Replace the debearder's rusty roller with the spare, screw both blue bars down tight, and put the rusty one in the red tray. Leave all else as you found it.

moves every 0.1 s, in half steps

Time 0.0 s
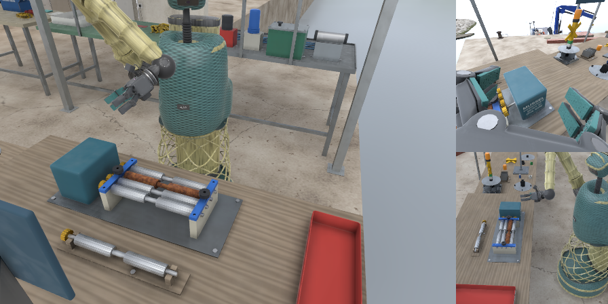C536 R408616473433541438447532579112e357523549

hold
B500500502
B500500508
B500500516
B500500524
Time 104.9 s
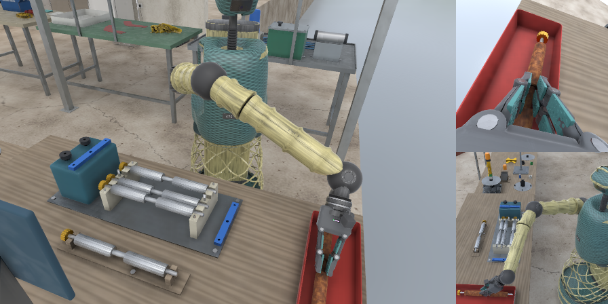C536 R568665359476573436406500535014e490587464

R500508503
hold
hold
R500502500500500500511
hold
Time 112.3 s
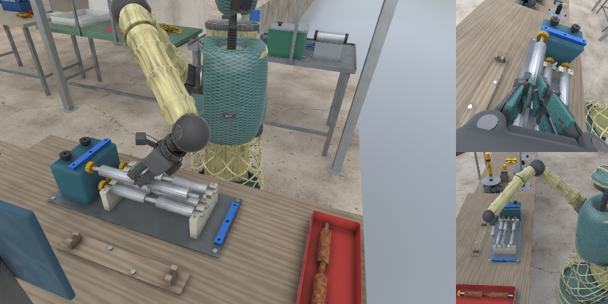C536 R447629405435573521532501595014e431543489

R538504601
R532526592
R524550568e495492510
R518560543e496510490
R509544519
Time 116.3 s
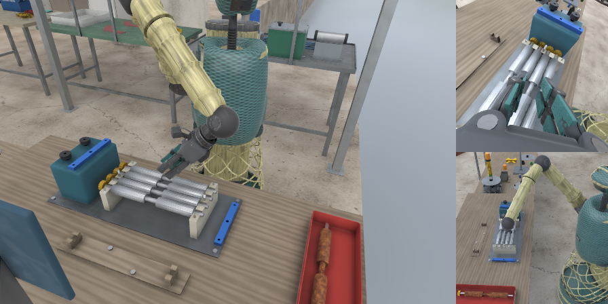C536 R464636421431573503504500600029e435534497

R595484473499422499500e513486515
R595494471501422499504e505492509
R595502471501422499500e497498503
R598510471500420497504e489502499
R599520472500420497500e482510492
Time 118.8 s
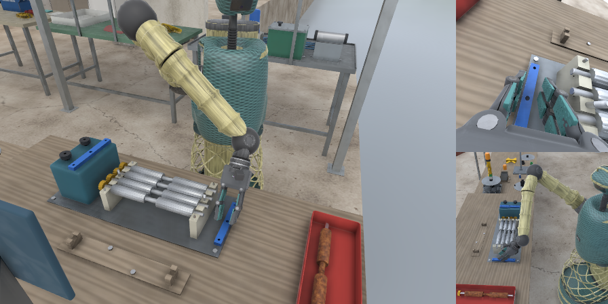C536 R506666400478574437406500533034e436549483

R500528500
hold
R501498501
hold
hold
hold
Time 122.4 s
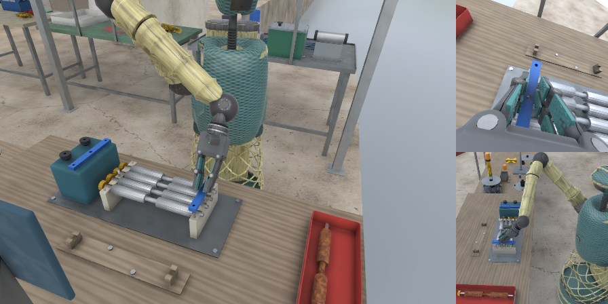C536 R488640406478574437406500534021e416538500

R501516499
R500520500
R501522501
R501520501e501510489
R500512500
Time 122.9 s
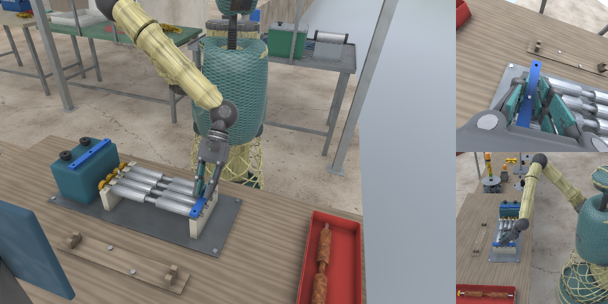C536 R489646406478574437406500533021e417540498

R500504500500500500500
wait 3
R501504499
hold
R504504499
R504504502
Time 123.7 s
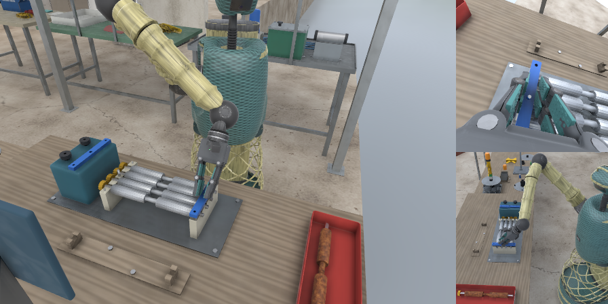C536 R489646406478574437406500533021e417540498

R503504503
R501504504
R500504503
R499504501
R497504500
R499504499
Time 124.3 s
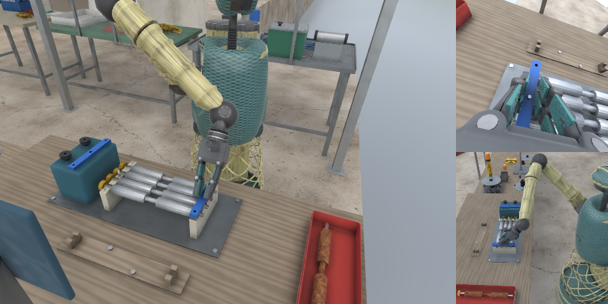C536 R489646406478574437405500533021e416540498

R500504497
R500504500
hold
hold
R501500501
R501496501
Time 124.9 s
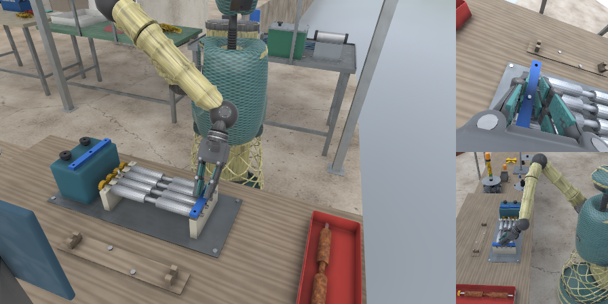C536 R489646406478574437405500533021e417539498

hold
hold
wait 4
R500498500
R499498499
R499502499
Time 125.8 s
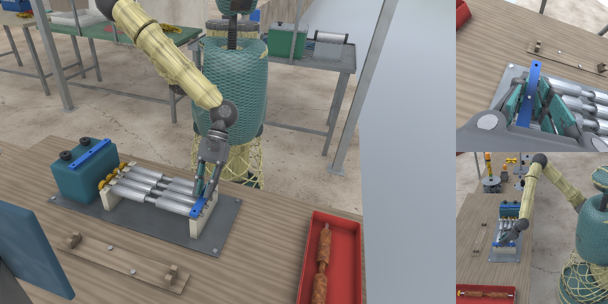C536 R488645406478574437406500533021e417539498

R500508500
hold
hold
hold
R500504500
R500510500
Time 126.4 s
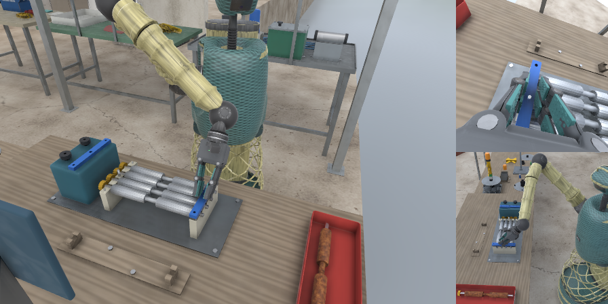C536 R488646406478574437406500533021e417540498

R501512501
R501510501e496508493
R501506501
hold
hold
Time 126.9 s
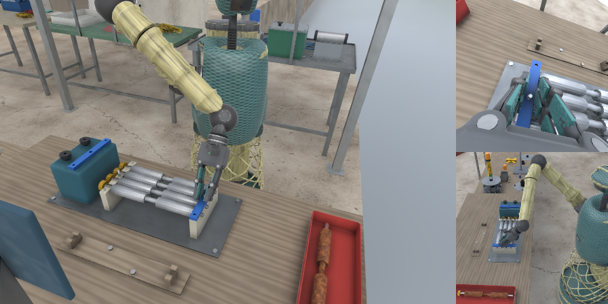C536 R488649406478574437406500533021e417541496

R500500500500500500513
hold
hold
hold
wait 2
R500474500
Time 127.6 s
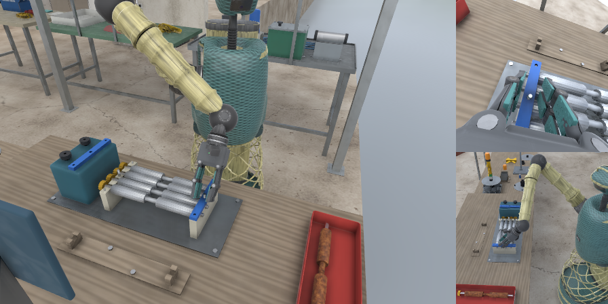C536 R488649406478574437406500533034e417541496

R496448501
R475432512e464478544
R448432523500500500503e438480557
R423444535e422486566
R410456541e413492571
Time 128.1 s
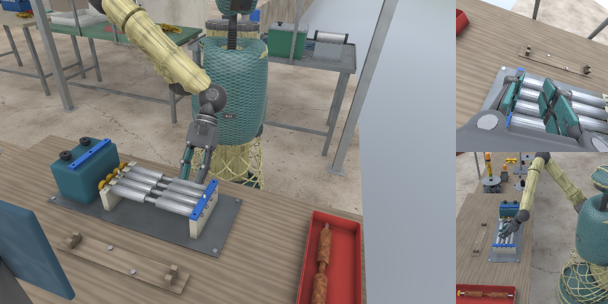C536 R478633410478574437405500533037e405536509

R404466544e409500575
R402470543e410508576
R400476545e411514578
R402478546500502500503e411522578
R400482545e411530578
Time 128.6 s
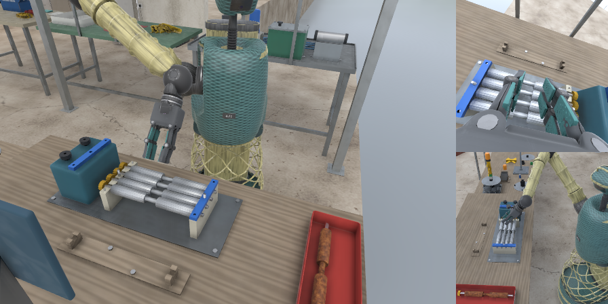C536 R452626423479574436405501532037e379539531

R399484543501502501504e413536582
R399486546e414544584
R400488548e415554585
R399490546e418562585
R400492545e420576581
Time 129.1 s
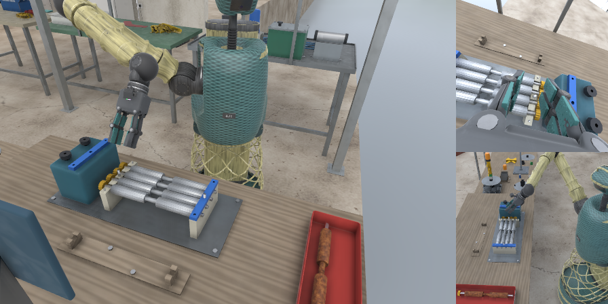C536 R425622435479574437405501533041e355553554

R413494538e416602560
R426496532501502501503e418622537
R432498529e427630526
R432502529e437634525
R433504531e448632526
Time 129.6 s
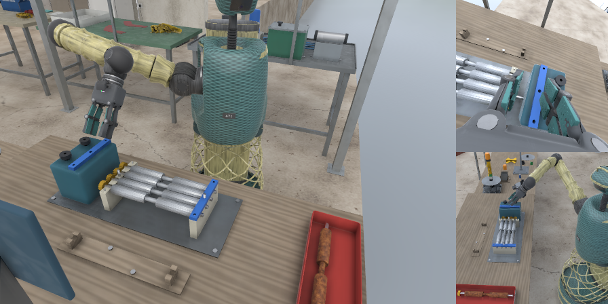C536 R404621444479574437406501533044e333586567

R455504519e469586517
Re493528501
hold
hold
hold
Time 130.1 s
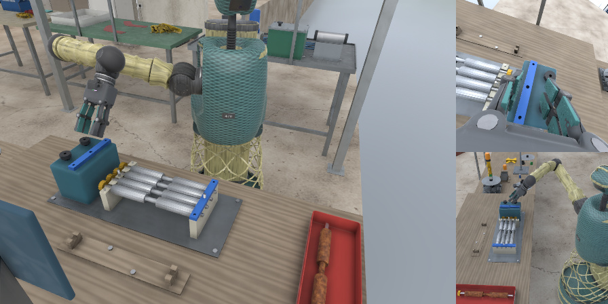C536 R398622447478574437406500533044e329596568

hold
hold
hold
hold
hold
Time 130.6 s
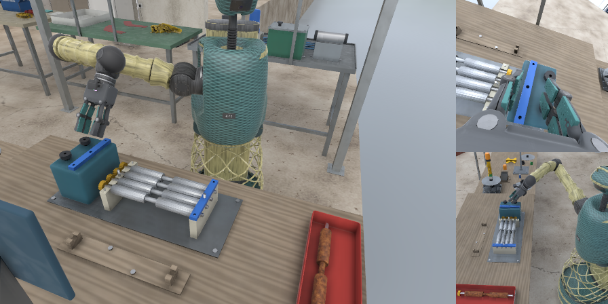C536 R398622447478574437406500533044e329597569

hold
hold
R498510483500500500490e501504489
R493522466e501506477
R489534461e500516473
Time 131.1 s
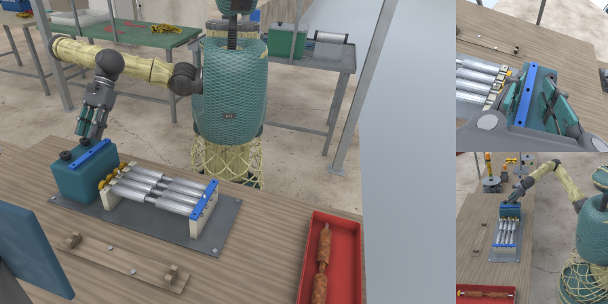C536 R397624443478575437406500534034e329597566

R492540467e496528474
R497544481e494536481
R500542494e492538491
R501526501e494526497
hold
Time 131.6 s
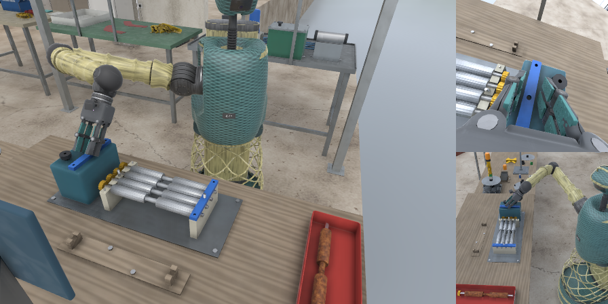C536 R396635439478574437406500534034e328605562

hold
hold
hold
hold
R501500501500500500466
hold
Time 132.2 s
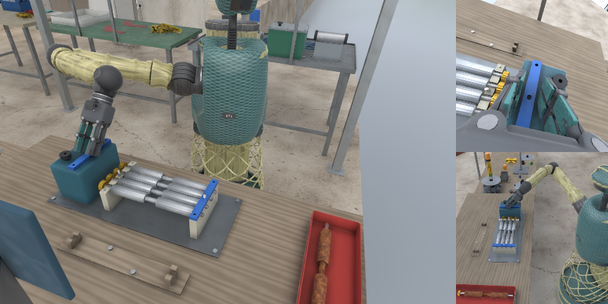C536 R396635439478574437406500534033e328605562

hold
hold
hold
hold
R501494499
R501486499e502500496
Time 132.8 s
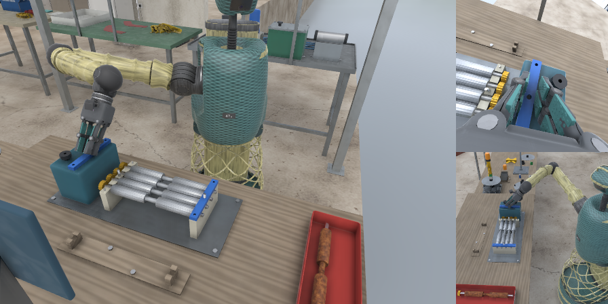C536 R396634439478574437406500534021e328605562

R510472496e505492487
R526456493e511472476
R547454484e520444463
R569474475
R578504473
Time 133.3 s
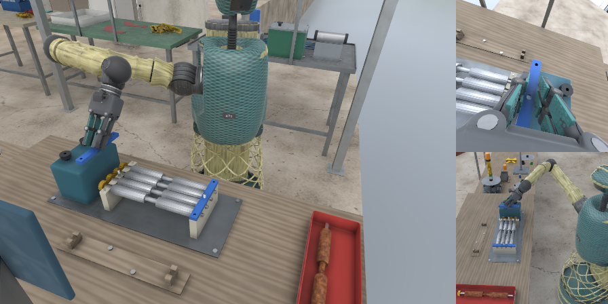C536 R407626434477574437406500534021e332594554

R573536474
R555556480
R533564489e512500465
R516554496
R504532499
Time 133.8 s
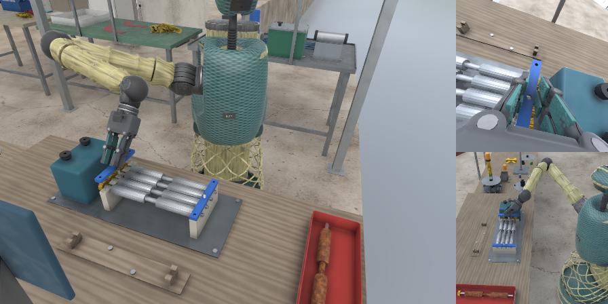C536 R418640431477574437406500534021e338587542

R503512500
hold
hold
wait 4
R503504500
R503510500500498500500
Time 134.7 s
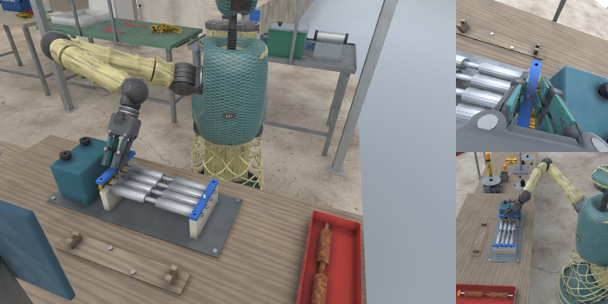C536 R418641431478574437406500534021e338588542

R503516500
R501520501
R501522501
R500520500
R500512500
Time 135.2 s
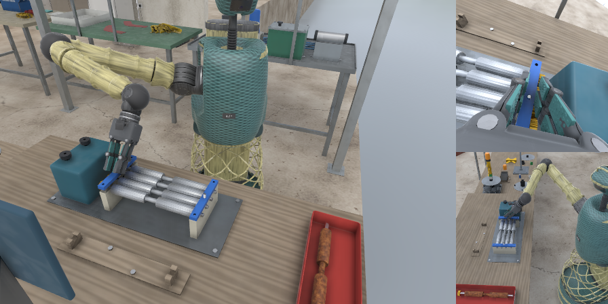C536 R418646431478574437406500533021e338589541

hold
hold
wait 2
R503504500
R501508501
R500512500
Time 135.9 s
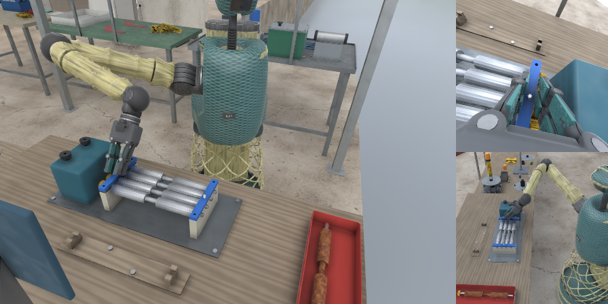C536 R418648431478575437406500533021e338590541

R500510500
hold
R501502501
hold
hold
R501502501501500501513
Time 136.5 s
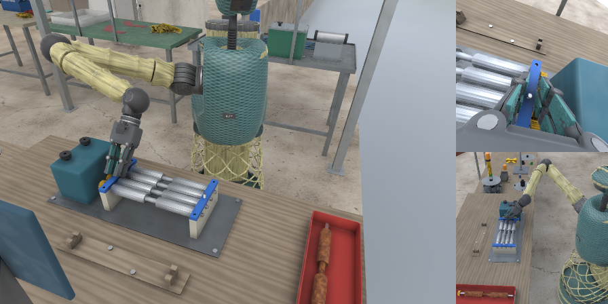C536 R418649431478574437406500533021e338590541

hold
R501500499500500500500
hold
hold
hold
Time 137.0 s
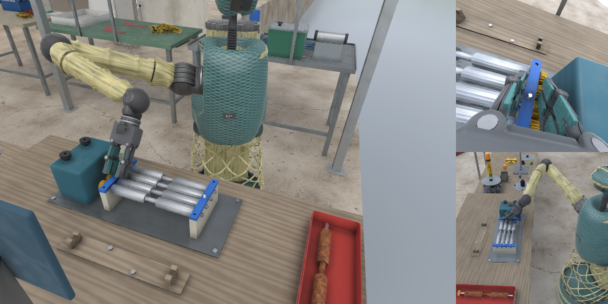C536 R418649431478575437406500533034e338590540

R501474501e498500504
R500446500e498492510
R493418501504500499500e501480518
R483400502510498499508e502474526
R457402504523496495500e499482528
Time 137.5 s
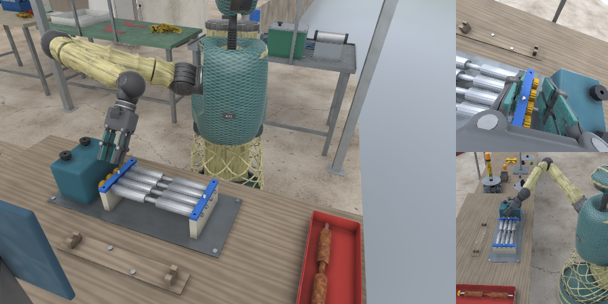C536 R416633431479577440405499532036e338586544

R435418505536494492513e496492525
R416448506546490491500e495500518
R408474508550488490508e497504506
R405496508552488488500e499506496
R405512508550490487504e502506485
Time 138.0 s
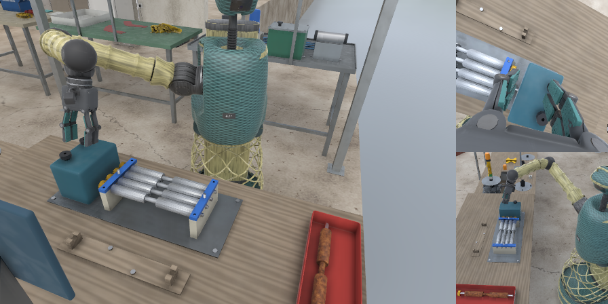C536 R394621433491596474402497522057e337587548

R416526506546490488500e502508482
R433532507537492490500
R462524505523496495500
hold
hold
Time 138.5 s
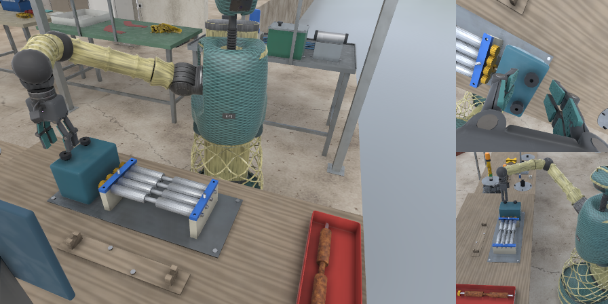C536 R379626434500600500401500516061e337588544

hold
hold
hold
hold
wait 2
R501518499500500500484
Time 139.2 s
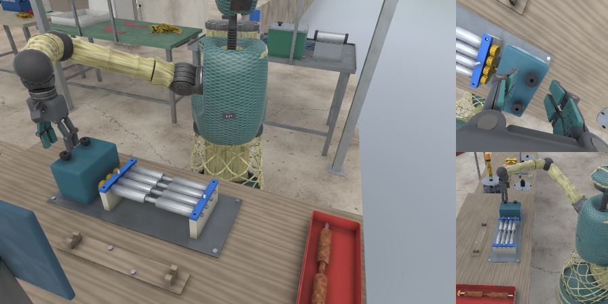C536 R379626434500600500401500516061e337588544

R501536499
R501548499
R501546499
R503528500
hold
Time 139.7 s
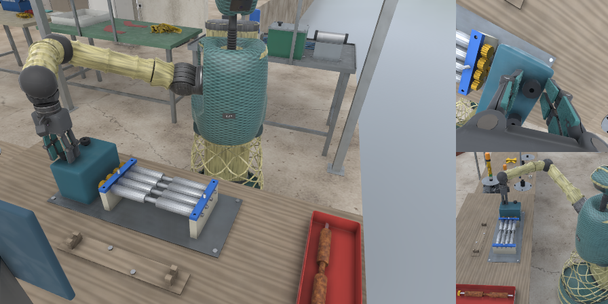C536 R380637434500600500401500516046e336591544

R501498501
hold
R501498501500500500460
R501498501500500500460
R501498501500500500460
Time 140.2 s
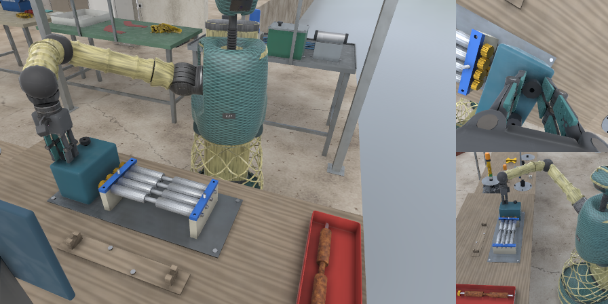C536 R380637434500600500401500516030e336591545

R501500499500500500490
R501498499500500500490
R501492501500500500490
R504480502
R518458499500492500500
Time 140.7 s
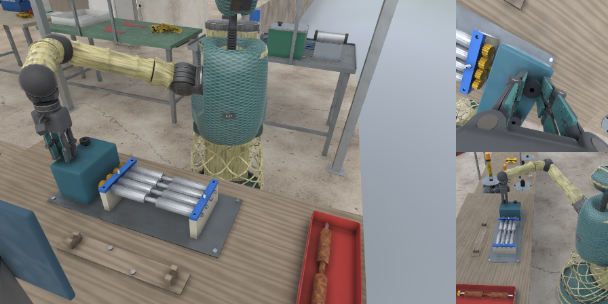C536 R380635434500600500401500516029e336590545

R538442498500480500500
R564450496499466501500e518472475
R587472497500456500500
R595496495500452500500
R594512496500450500500
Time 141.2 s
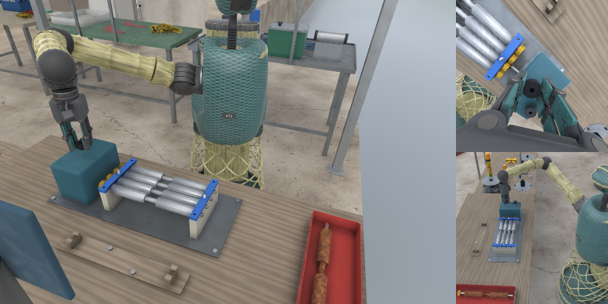C536 R397626433499600500401499483029e342582538

R594524496500450497500
R589538497500454497500e520496460
R570550496500464497500e513506467
R550556498499474499500e507512475
R524540500499486499500
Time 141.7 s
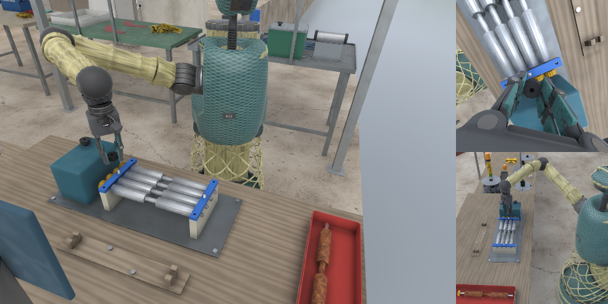C536 R418636432500600500414500448029e346581528

R508518500
R501504501
hold
hold
hold
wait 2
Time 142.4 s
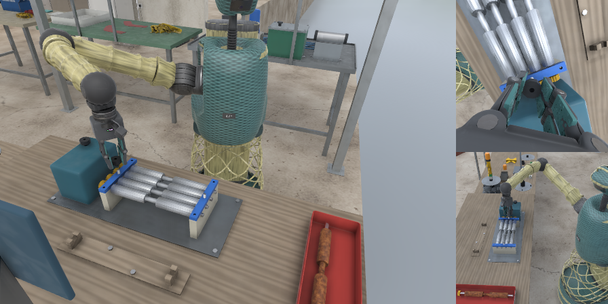C536 R419639432500600499415500447029e346582528

R500518500501502501500
R500534500
R501532499
R500520500
R501516501
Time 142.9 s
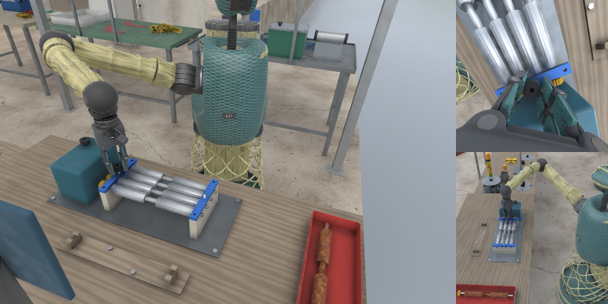C536 R418645432500600500415500447029e346583527

R501518501
R501510499
R500504500
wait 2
R500504500501544499500e500498500
R500504500500588500500
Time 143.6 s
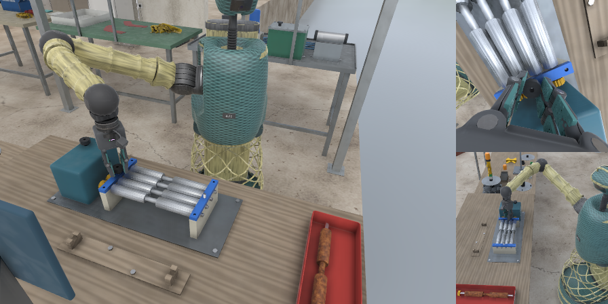C536 R419647432500600500409500458029e346583527

R500504500500606500500e506484503
R500504500500608500500
R500504500500606500500
R500504500500606500500e507482505
R500504500500608500500
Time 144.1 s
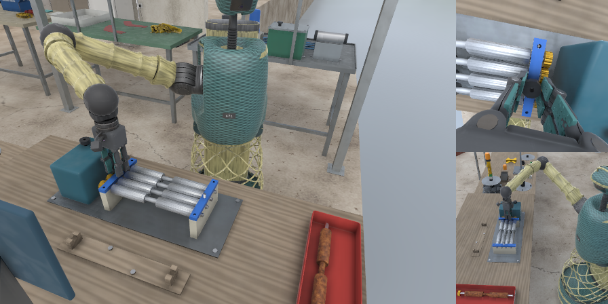C536 R419647432500600500415500553029e348578528

R500504500500608500500e510480505
R500504500499606501500
R501504499499606501500e513474505
R501504499499608501500
R499504499499608501500e515470505
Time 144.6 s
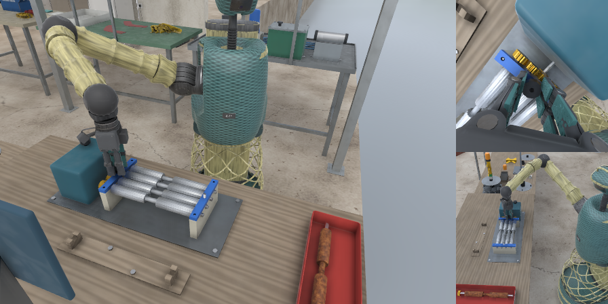C536 R419647432501600500498500600029e351571530

R499504499499606501500
R499504499499606501500e520466504
R500504497500608503500
R500504497500608503500e525462504
R499504499500608503500
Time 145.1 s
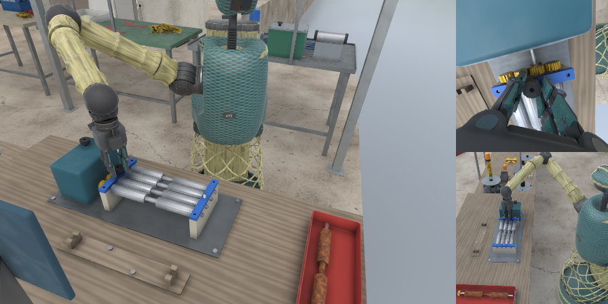C536 R419647432501600500583500556029e356562531

R499504499500610503500e532456503
R499504499500612503500
R499502499500612503500e545446502
R499502499500612503500
R499502499501612501500e554444500
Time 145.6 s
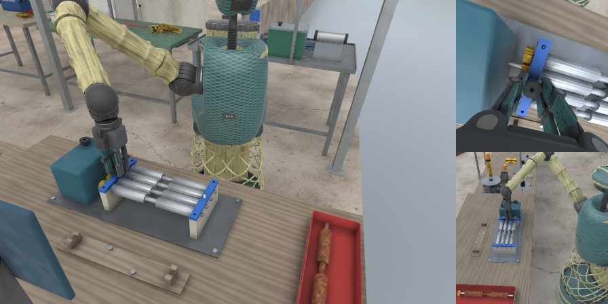C536 R419647432501600499591499458029e367549532

R499502499501612501500
R499502499501612501500e565444497
R499502499501612501500
R499502499501610501500e577444495
R499502499501610501500e581446491
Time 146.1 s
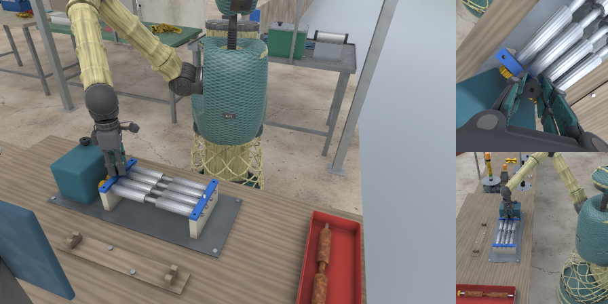C536 R419647432501600500509500400029e384534533

R499502499501612501500e588448490
R500502497501612501500e595452489
R500502497501612501500e598456486
R500502497501612501500e601460484
R500502497501610501500
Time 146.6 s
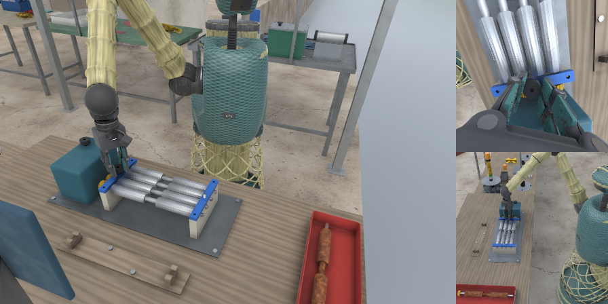C536 R419647433501600500418500442029e408522530

R500502497501596501500e593476483
R500502497501556501500
hold
hold
R500502497500500500513
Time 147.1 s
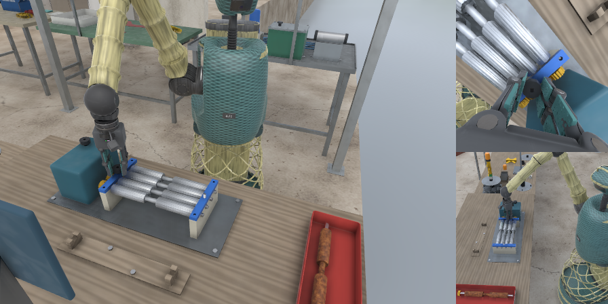C536 R419647433500600500401500484029e420518528

hold
hold
hold
hold
R499498501501468501500
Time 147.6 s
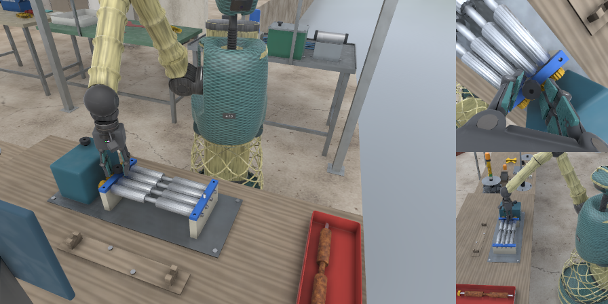C536 R419648432501600500401501484042e420518528

R499500501501426501500e434516511
R499500501500402500500
R500500500500396500500e403534512
R503500500500396500500
R503500500501396499500e408544508
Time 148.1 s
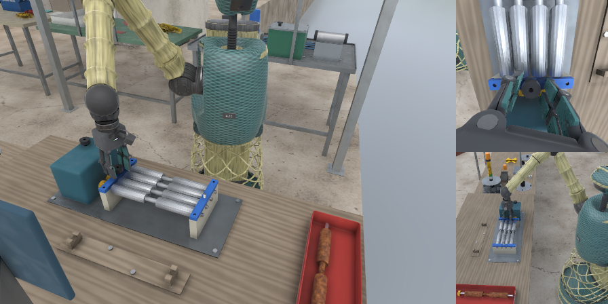C536 R419648432499600500447500415042e399525531

R500500500501396499500e412550507
R500500500500396500500e418552505
R501500501500396500500
R501500501500396500500e431552501
R500500500501398499500e434556498
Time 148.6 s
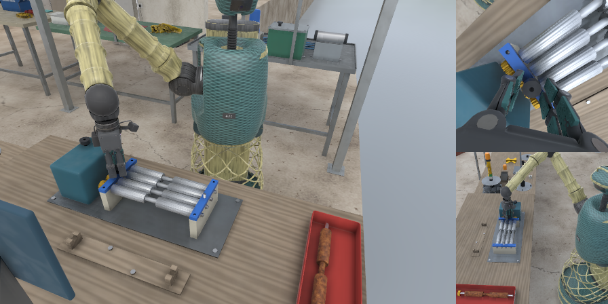C536 R419647432500600500542500409042e377539533

R500500500501398499500e439556496
R500500500500396500500e446554497
R503500500500396500500
R503500500500396500500e458550495
R503500500500396500500
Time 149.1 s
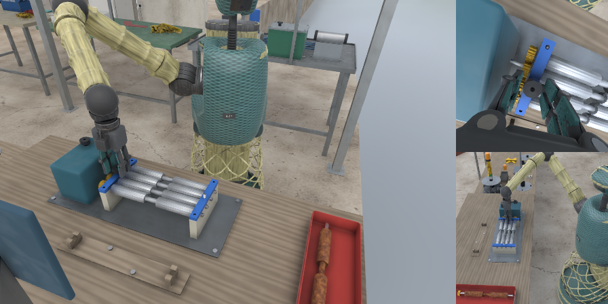C536 R419647432500600500599500484042e363553532

R499502501500396500500e462548494
R500500500500396500500
R501500501500396500500e472542493
R503500500501396501500
R503500500500396500500e478540493
